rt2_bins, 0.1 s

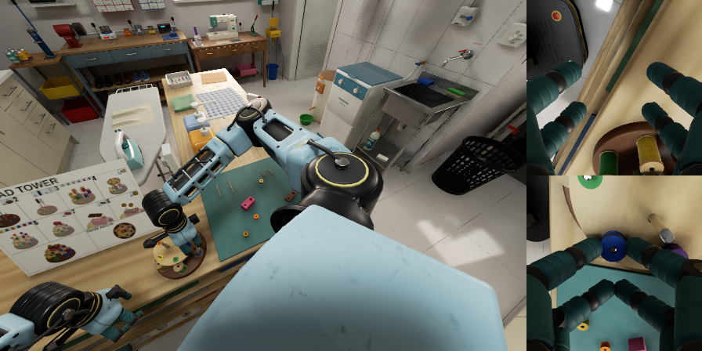R 396 -121 100, 0 1 -100, 92 -39 0, 15, tips 19 -16 130, 19 15 131, -19 7 127, -19 -7 127. L 424 108 77, -1 0 -100, 99 -14 0, 48, tips 19 32 131, 19 -32 131, -19 -32 131, -19 32 131. Base. Head -60 50. Camera 93 -67 683, 32 -55 -77, -86 -51 0

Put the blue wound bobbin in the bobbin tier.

0 128 128 128 127 128 128 254 128 128 128 128 128 128 128 128 128 128 128 128 128 128 128 128 128 128 146 128 128 128 128 128 128 128 128 128 128 128 128 128 128 128 128 128
